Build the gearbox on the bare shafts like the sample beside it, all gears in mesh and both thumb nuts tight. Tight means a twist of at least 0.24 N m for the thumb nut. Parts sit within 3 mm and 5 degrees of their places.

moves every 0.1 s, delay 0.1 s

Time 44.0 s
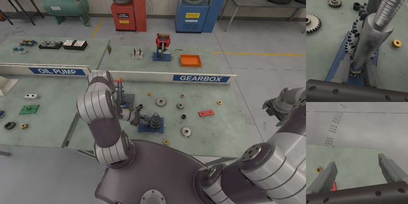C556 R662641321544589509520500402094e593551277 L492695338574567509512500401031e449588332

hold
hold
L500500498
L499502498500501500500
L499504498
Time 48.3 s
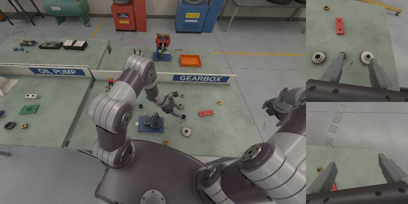C556 R662641321544589509520500402094e592551277 L546670344573567491489499401056e492568326

L520547521501504500500
L516543516501503500500
L510534510501502500500
L504526504
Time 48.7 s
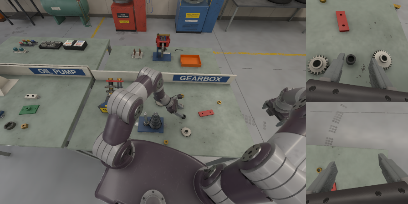C556 R662641320544589509520500402094e592551276 L555689353573567486482498402056e499588335

L500515501
hold
hold
hold
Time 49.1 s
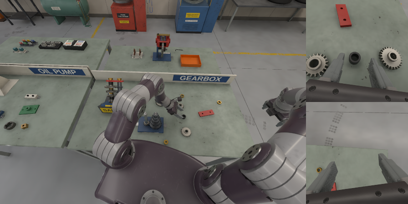C556 R662641320544589509520500402094e592551277 L556697354572567486481499402056e500596337

L505506499500500499488
L511513498
L515519498
L514521499501500499500
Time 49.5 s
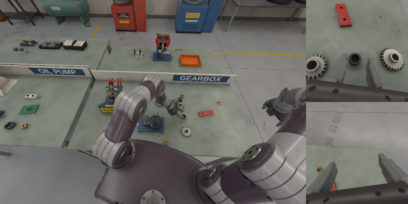C556 R662641321544589509520500402094e592551277 L559699354573567485481499402044e501599337

L508518499
L502511499
hold
hold
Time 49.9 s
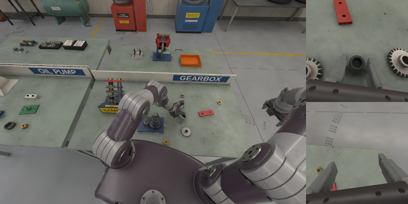C556 R662641320544589509520500402094e592551277 L563707354573566486481500402044e504607336

hold
hold
L499499499500500500460
L499499499500500500460
